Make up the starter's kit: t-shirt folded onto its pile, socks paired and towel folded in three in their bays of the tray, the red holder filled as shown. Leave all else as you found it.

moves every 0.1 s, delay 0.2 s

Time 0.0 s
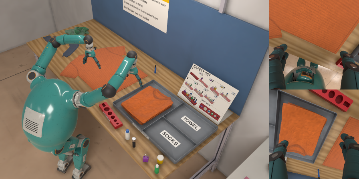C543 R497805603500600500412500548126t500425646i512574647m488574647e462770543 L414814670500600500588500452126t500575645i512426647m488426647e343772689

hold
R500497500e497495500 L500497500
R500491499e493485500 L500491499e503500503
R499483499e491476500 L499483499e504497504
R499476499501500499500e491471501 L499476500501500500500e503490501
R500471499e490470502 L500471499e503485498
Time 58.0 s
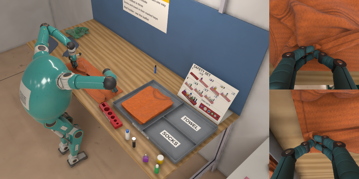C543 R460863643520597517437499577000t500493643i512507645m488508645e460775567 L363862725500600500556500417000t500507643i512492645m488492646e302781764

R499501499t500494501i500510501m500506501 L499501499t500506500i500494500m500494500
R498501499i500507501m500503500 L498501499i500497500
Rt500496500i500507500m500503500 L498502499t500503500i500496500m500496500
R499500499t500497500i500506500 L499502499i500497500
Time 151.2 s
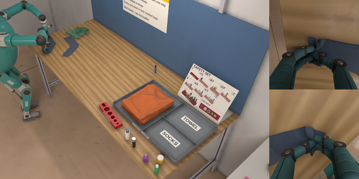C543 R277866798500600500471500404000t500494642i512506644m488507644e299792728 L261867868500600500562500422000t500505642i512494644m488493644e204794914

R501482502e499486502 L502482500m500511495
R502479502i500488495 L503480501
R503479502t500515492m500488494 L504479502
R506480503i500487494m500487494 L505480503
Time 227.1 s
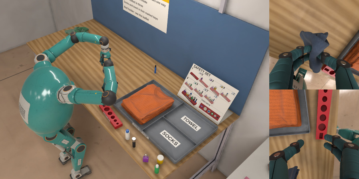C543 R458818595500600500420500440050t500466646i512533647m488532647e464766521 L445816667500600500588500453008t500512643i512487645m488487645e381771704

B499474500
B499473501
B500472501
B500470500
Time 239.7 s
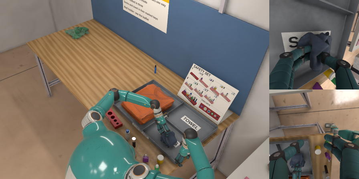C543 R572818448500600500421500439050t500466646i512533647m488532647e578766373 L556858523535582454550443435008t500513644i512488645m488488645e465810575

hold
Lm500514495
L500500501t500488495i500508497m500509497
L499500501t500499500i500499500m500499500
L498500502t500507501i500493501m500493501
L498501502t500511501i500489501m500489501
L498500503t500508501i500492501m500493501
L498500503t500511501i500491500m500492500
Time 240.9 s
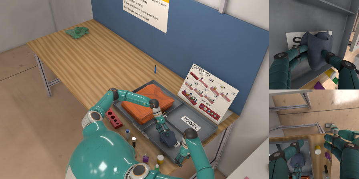C543 R572818448500600500421500439050t500466646i512533647m488532647e578766373 L555859525535582455550443435035t500528646i512475646m488476646e463810576

L494498507t500503500i500495500m500495500
L494497507t500503500i500496500m500496500
L495494507t500503500i500496500m500496500
L495490507
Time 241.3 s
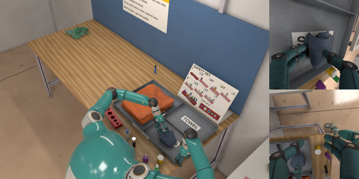C543 R572818448500600500421500439050t500466646i512533647m488532647e578766373 L553858528535582455550443435043t500531646i512471647m488471646e461809577

L495485507
L496478505t500501500
L498474503
L500480500502500501500
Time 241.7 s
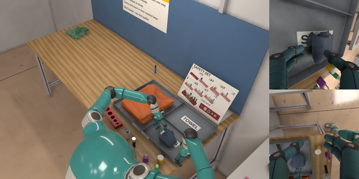C543 R572818448500600500421500439050t500466646i512533647m488532647e578766373 L551853531535582455550443435049t500533646i512467647m488467646e458807578

L502487498504500503500
L503488496506500505500
L504485496508500507500
L504482495509500508500e523476493
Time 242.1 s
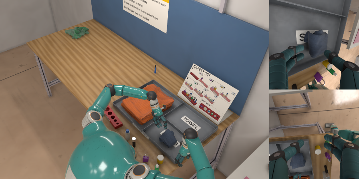C543 R572818448500600500421500439050t500466646i512533647m488532647e578766373 L550845531533584457551446433050t500534646i512467647m488467646e459802579

L504481495510500508500
L505481494510500507500
L505483494510500507500
L504483495509500507500
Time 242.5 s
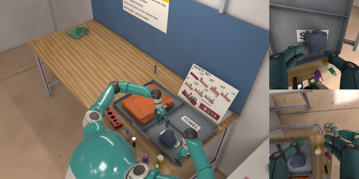C543 R572818448500600500421500439050t500466646i512533647m488532647e578766373 L552837530524592469556461427050t500534646i512467647m488467646e469792576

L503485496508500507500
L502489497506500505500
L502492498504500503500
L501496499
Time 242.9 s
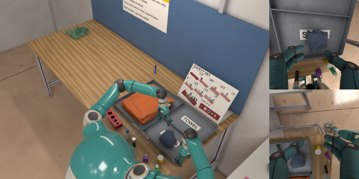C543 R572818448500600500421500439050t500466646i512533647m488532647e578766373 L553831528513597482559478423050t500534646i512467647m488467646e478785571

L500499499501500501500
L500500500
hold
hold
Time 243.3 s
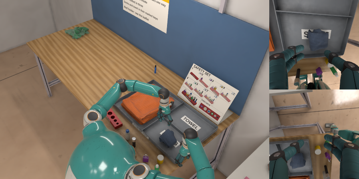C543 R572818448500600500421500439050t500466646i512533647m488532647e578766373 L553828527510598486560483422050t500534646i512467647m488467646e481782569

hold
R501500503500501500500t500501500 L499499503500497499500
R503500507501503499500i500499500m500499500 L498498506501494499500t500499500
R505500512501505499500t500502500 L497497509501491500500t500496500i500503500m500503500
R506500514501506499500t500501500 L495496512501488500500t500498500
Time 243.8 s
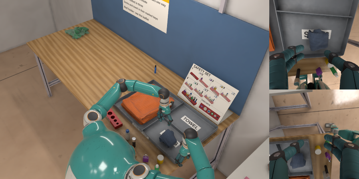C543 R572818448500600500420500440049t500466646i512533647m488532647e578766374 L553828528511598486561483423050t500534646i512467647m488467646e480782569

R506501516502507499500t500504499i500497499m500496499 L495495514501487500500t500497500
R506500517502507498500t500503500i500497500m500497500 L495495514501486500500i500502500m500502500
R506500517502507498500t500504499m500497499 L495495514501486500500t500496500i500502500m500502500
R506500517502507499500t500502500i500498500m500498500 L494495513502486500500t500498500i500502500m500502500
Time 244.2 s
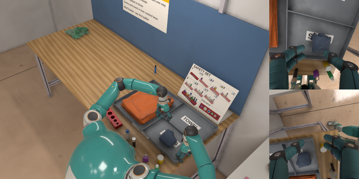C543 R574818454502600502415503447047t500468646i512532647m488531647e581766379 L552827533513599490573483434045t500531646i512469647m488469646e477781571

R507500517502507499500t500503500i500498500m500498500 L494495514502486500500t500496499i500503499m500503499
R507500517502507498500t500501500i500497500 L495495514501486500500t500499500i500501500m500500501
R506500517502507498500t500503500m500498500 L495495514501485500500t500496499i500502500m500502500
R507500517502507498500t500501500i500498500 L495495514501486500500t500499500i500502500m500502500
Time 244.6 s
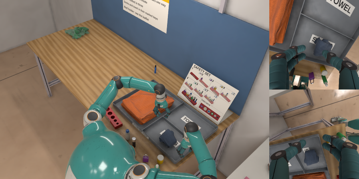C543 R577818462504600505410506457040t500471645i512529647m488528646e583766385 L549824539515599495586485451040t500528645i512472646m488472646e473779573

R507500516502507499500t500503500i500498500m500498500 L495495514502486500500t500498500
R506501516502507499500t500501500i500498500m500498500 L495495514502486500500i500503500m500503500
R507501517502507498500t500503500i500498500 L495495513501486500500t500498500i500501500m500502500
R507500517502507498500t500501500i500498500m500498500 L495495514501485499500t500499500i500502500m500503500
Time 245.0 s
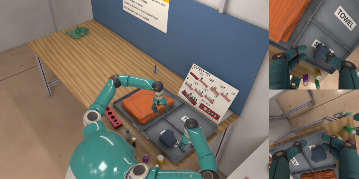C543 R580818469507599507406509467036t500474645i512526647m488526646e585767391 L547822546516599500594485471036t500526645i512473646m488473646e469777574

R506500517502507498500t500502500i500498500 L495495515502485499500t500498500m500501500
R506500517502507499500i500498500m500498500 L495495514502486500500t500495499i500504499m500504499
R506500516502507499500t500503500e500496512 L495496513501487500500t500499500i500501500m500501500
R506500514502506498500t500501500m500498500e500496511 L496496511501489500500t500496499i500503499m500504499
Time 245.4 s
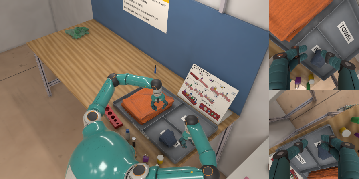C543 R583818477511599509403513478031t500476645i512524647m488524646e586767398 L545820552516599506599485492032t500524645i512475646m488476646e466775575

R504500510501504498500t500502500i500498500 L497497508501491500500t500501501i500499501m500500501
R503500507501503499500t500499500i500499500 L498498506501494500500t500497500i500502500m500502500
Lt500502501i500500501m500499501
R500500501 L500499501500499500500
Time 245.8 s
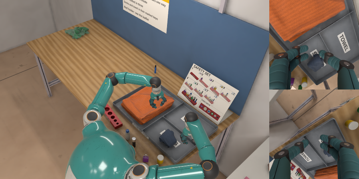C543 R586818483514599510402515487027t500478645i512522646m488522646e586766403 L543818557515598510598485509026t500521645i512478646m488479646e465773575

hold
hold
hold
hold
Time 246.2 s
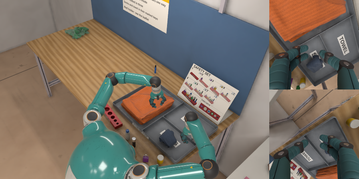C543 R586818484514598511402515488028t500477645i512522646m488522646e586766403 L543818558514598511598485512028t500523645i512477647m488478647e464773575

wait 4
B500501500
B500503500
L500500500 B500506500
B500508500
B500509500
B500510500
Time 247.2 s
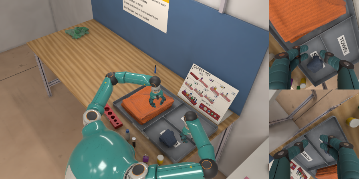C543 R585818485514598511402515488028t500477645i512522646m488522646e586766404 L542818559514598511598485512028t500523645i512477647m488478647e464773576

B501512500
B501514500
B500516499
B500517499
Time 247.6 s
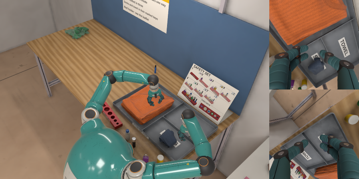C543 R582818489514598511402515488028t500477645i512522646m488522646e583766408 L539818563514598511598485512028t500523645i512477647m488478647e461773580

B500519500
B500520500
B501522500
B501524500
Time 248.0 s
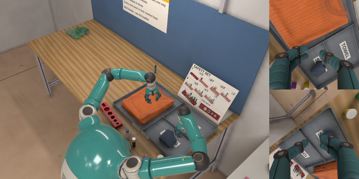C543 R578818495514598511402515488028t500477645i512522646m488522646e578766414 L534818569514598511598485512028t500523645i512477647m488478647e457773586

B500525500
B500526499
B501528499
B501529500
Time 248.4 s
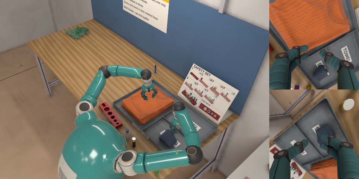C543 R571818504514598510402515488028t500477645i512522646m488522646e572766422 L528818578514598511598485512028t500523645i512477647m488478647e450773594

B501530500
B501531499
B500532499
B500534500
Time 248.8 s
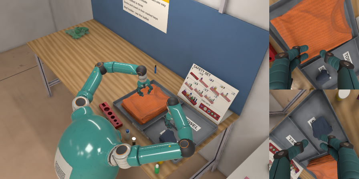C543 R564818514514598510402515489028t500477645i512522646m488522646e564766432 L521818588514598511598485512028t500523645i512477647m488478647e443773604

B501535500
B501535499
B501536499
B501537500
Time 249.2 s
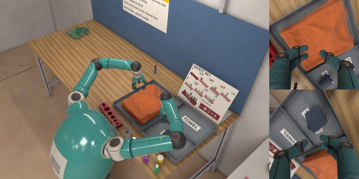C543 R554818526514598511402515489028t500477645i512522646m488522646e555766444 L512818600514598511598485511028t500523645i512477647m488478647e434773616

B501537500
B500538499
B500539499
B501539500
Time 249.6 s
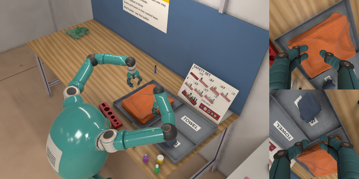C543 R545818539514598510402515489028t500477645i512522646m488522646e546766457 L502818613514598511598485511028t500523645i512477647m488478647e425773629

B501539500
B501540499
B501540499
B501541499
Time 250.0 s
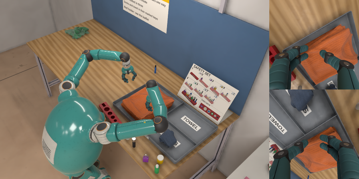C543 R535818553514598510402515489028t500477645i512522646m488522646e535766471 L492818627514598510598485511028t500523645i512477647m488478647e415773643

B501541500
B501540500
B501540499
B501540499
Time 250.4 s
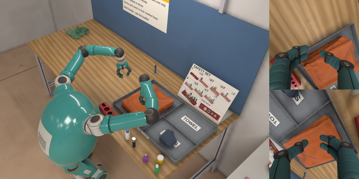C543 R524818567514598510402515489028t500477645i512522646m488522646e525766485 L481818641514598510598485511028t500523645i512477647m488478647e404773658

B500540499
B500539500
B501539500
B501538499
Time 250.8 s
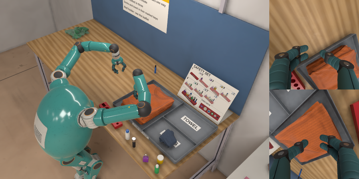C543 R513818581514598510402515489028t500477645i512522646m488522646e514766499 L471818655514598510598485511028t500523645i512477647m488478647e394773672

B501538499
B501537500
B501537500
B501536499
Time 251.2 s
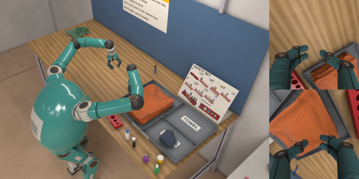C543 R504818595514598510402515490028t500477645i512522646m488522646e504766512 L461818669514598510598485510028t500523645i512478647m488478647e384773686

B500535499
B500534500
B501533500
B501532499
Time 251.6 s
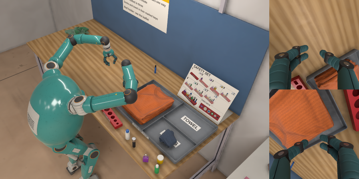C543 R494818607514598510402515490028t500477645i512522646m488522646e494766525 L452818682514598510598485510028t500523645i512478647m488478647e375773699

B501531499
B501529500
B500528500
B500527500
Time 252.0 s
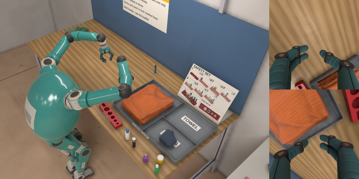C543 R486818618514598510402515490028t500477645i512522646m488522646e486766537 L444818693514598510598485510028t500523645i512477647m488478647e367773710

B501526499
B501524499
B500522500
B500521500
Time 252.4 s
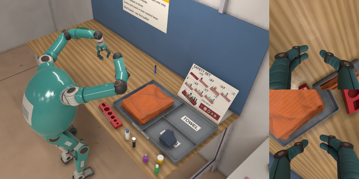C543 R479818628514598510402516490028t500477645i512522646m488522646e479766546 L437818702514598510598485510028t500523645i512478647m488478647e360773720

B500520500
B500518500
B501516500
B501515499
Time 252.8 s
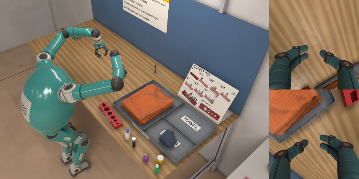C543 R474818635514598510402515490028t500477645i512522646m488522646e473766554 L432818709514598510598485510028t500523645i512477647m488478647e354773728

B500513499
B500511500
B500510500
B500508500
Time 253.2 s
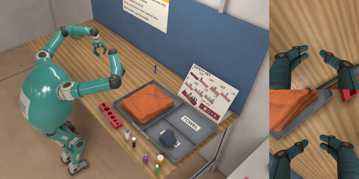C543 R470818640514598510402515490028t500477645i512522646m488522646e469766559 L429818715514598510598485510028t500523645i512478647m488478647e351773733

B500506500
B500504500
B500503500
hold
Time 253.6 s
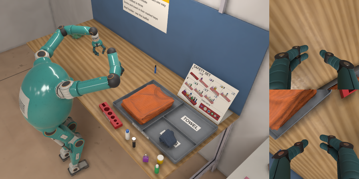C543 R468818643514598510402515490028t500477645i512522646m488522646e467766562 L427818717514598510598485510028t500523645i512478647m488478647e349773736

hold
B500502500
B500505500
B501507500
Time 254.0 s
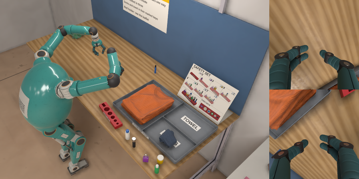C543 R468818643514598510402515490028t500477645i512522646m488522646e467766562 L426818718514598510598485510028t500523645i512477647m488478647e348773736

B501509500
B500511500
B500512500
B500513500
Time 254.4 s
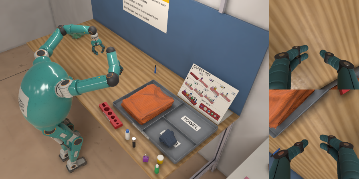C543 R466818646514598510402515490028t500477645i512522646m488522646e465766565 L425818720514598510598485510028t500523645i512478647m488478647e347773739

B501515500
B501517500
B501519500
B500521499
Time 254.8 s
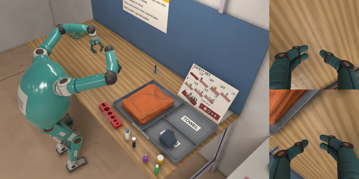C543 R463818651514598510402515490028t500477645i512522646m488522646e462766570 L421818725514598510598485510028t500523645i512478647m488478647e343773744

B500522499
B501523500
B501525500
B501526500
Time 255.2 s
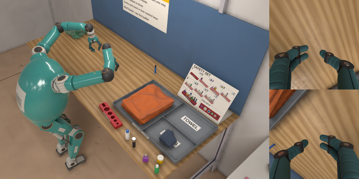C543 R457818658514598510402515490028t500477645i512522646m488522646e456766577 L415818733514598510598485510028t500523645i512478647m488478647e338773751

B501527500
B501529500
B501530500
B501531500
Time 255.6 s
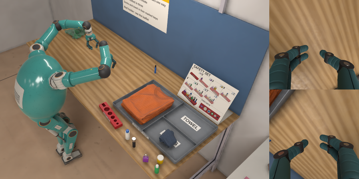C543 R451818668514598510402515490028t500477645i512522646m488522646e450766586 L409818743514598510598485510028t500523645i512478647m488478647e332773760

B501533499
B501534499
B501535500
B501535500
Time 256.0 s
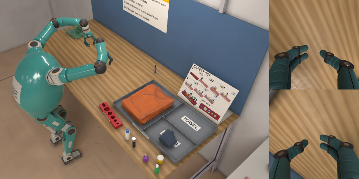C543 R443818679514598510402515490028t500477645i512522646m488522646e442766597 L401818754514598510598485510028t500523645i512478647m488478647e324773772

B501536500
B501537500
B501538499
B502538499
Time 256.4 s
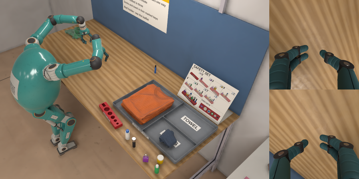C543 R433818692514598510402515490028t500477645i512522646m488522646e433766610 L392818767514598510598485510028t500523645i512478647m488478647e315773785

B502538500
B501539500
B501540500
B501540500
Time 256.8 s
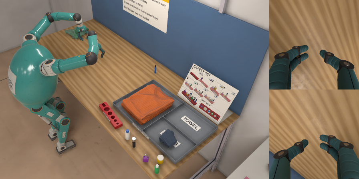C543 R424818706514598510402515491028t500477645i512522646m488522646e423766624 L382818781514598510598485509028t500523645i512478647m488478647e306773799

B501540499
B501540499
B502540500
B502540500
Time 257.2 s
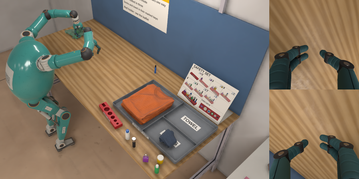C543 R414818721514598510402515491028t500477645i512522646m488522646e413766638 L372818795514598510598485509028t500523645i512478647m488478647e295773813

B501540500
B501540499
B501540499
B501539500
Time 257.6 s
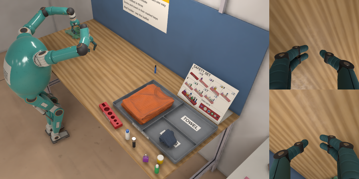C543 R404818735514598510402515491028t500477645i512522646m488522646e403766653 L362818810514598510598485509028t500523645i512478647m488478647e286773828

B501539500
B502538500
B502538500
B501537500
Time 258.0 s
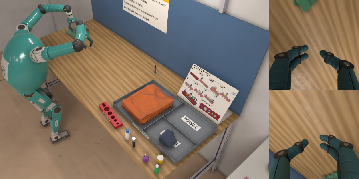C543 R394818749514598510402515491028t500477645i512522646m488522646e393766667 L352818824514598510598485509028t500523645i512478647m488478647e276773842

B501536499
B501535499
B501534500
B501533500
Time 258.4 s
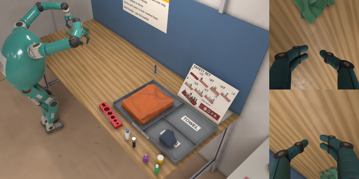C543 R384818763515598510402515491028t500477645i512522646m488522646e383766681 L343818838514598510598485509028t500523645i512478647m488478647e267773856

B501532500
B501531500
B501530500
B501529499
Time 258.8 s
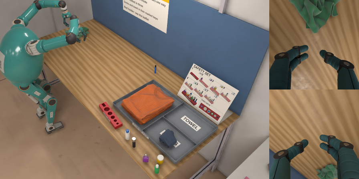C543 R376818775515598510402515491028t500477645i512522646m488522646e375766693 L335818850514598510598485509028t500523645i512478647m488478647e258773868

B501528499
B501526500
B501524500
B501523500
